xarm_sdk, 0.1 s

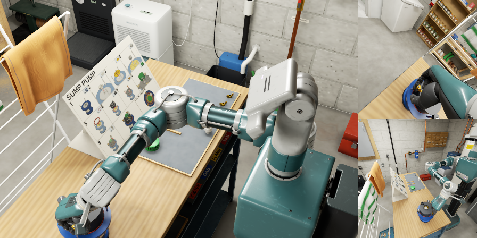R 515 204 185, -5 -3 -100, 97 25 -5, 15, tips 15 25 125, 15 66 125, 6 43 74, -10 41 65, -21 39 59. Base. Camera -15 620 1194, 33 -64 -70, -89 -45 -1
arm.set_servo_cartesian([515.1, 204.1, 185.2, -176.8, 0.8, 104.3])
arm.set_gripper_position(130)
arm.move_thumb(14.5, 25.0, 124.6)
arm.move_index(14.8, 66.0, 125.3)
arm.move_middle(6.3, 43.2, 74.4)
arm.move_ring(-10.0, 40.7, 65.4)
arm.move_little(-21.1, 38.8, 59.4)
base.move(0.0, 0.0, 0.0)

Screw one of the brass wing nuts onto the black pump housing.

arm.set_servo_cartesian([521.7, 202.7, 173.6, -177.0, 0.8, 104.2])
arm.set_gripper_position(135)
arm.move_thumb(14.7, 24.9, 124.6)
arm.move_index(14.8, 67.7, 125.1)
arm.move_middle(6.2, 43.3, 74.6)
arm.move_ring(-10.0, 40.7, 65.5)
arm.move_little(-20.8, 38.9, 59.5)
